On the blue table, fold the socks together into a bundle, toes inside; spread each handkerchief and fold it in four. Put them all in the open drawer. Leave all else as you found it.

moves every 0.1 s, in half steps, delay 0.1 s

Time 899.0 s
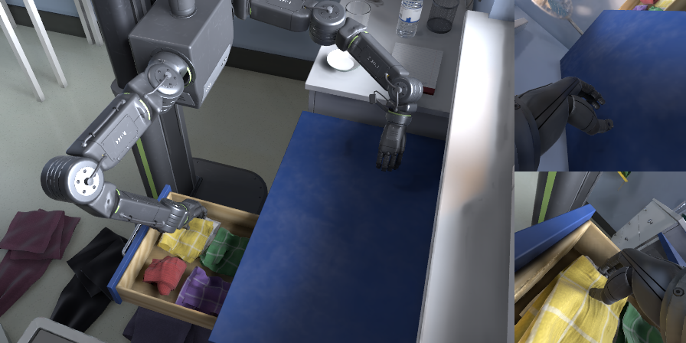C550 R444798457501600501535498594022t512522604i518557606m504558605r489553603l477562592e402693414 L579761479502600505534495594029t513482604i518440605m503440605r489439602l477438592e543703555

hold
hold
R501498503
R501496503
R500496504
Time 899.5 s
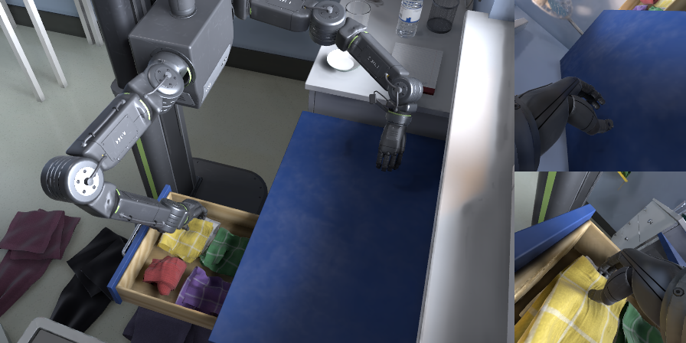C550 R444798457501600501535498594024t513521605i517558605m504557605r490557603l477560591e402693414 L579761479502600505534495594029t513482604i518440605m503440605r489439602l477438592e543703555

R500494504m499501501
R500494504
R500492504
R500492504m500502500
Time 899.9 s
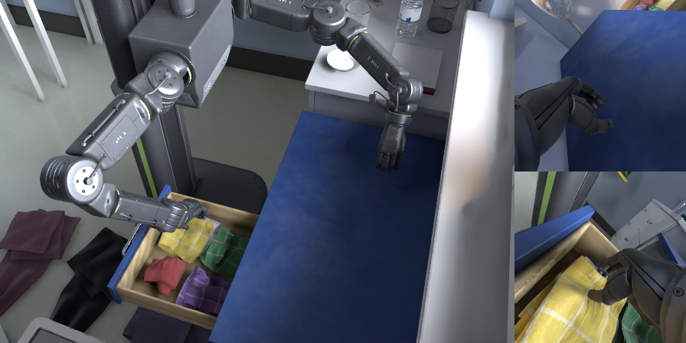C550 R444797457501600501535498594024t512521605i517558605m503556605r490557603l477560591e402693414 L579761479502600505534495594029t513482604i518440605m503440605r489439602l477438592e543703555

R501488503
R501484503m500503500
R499476502
R499468502
